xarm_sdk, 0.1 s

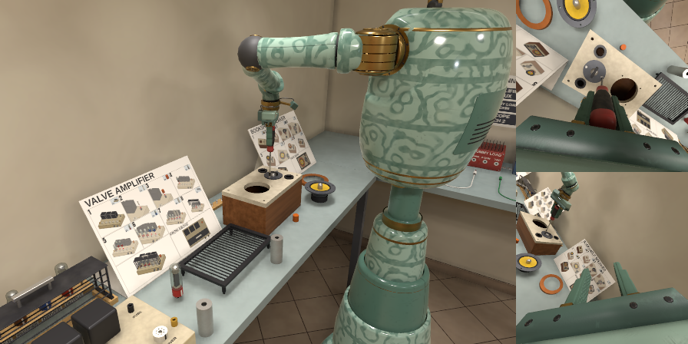R 409 -390 479, 62 77 -16, 53 -26 81, 42. L 459 194 296, 0 0 -100, -65 76 0, 29. Base. Camera -531 1053 735, 71 -58 -40, -63 -78 0
right.set_servo_cartesian([409.1, -389.9, 478.5, 101.1, -34.7, 135.0])
right.set_gripper_position(326)
left.set_servo_cartesian([458.9, 193.8, 296.2, -179.9, 0.0, -139.4])
left.set_gripper_position(222)
base.move(0.0, 0.0, 0.0)

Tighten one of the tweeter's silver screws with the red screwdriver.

right.set_servo_cartesian([409.3, -390.0, 478.4, 101.1, -34.8, 135.0])
left.set_servo_cartesian([459.3, 193.7, 290.8, -179.9, 0.0, -149.9])
left.set_gripper_position(4)
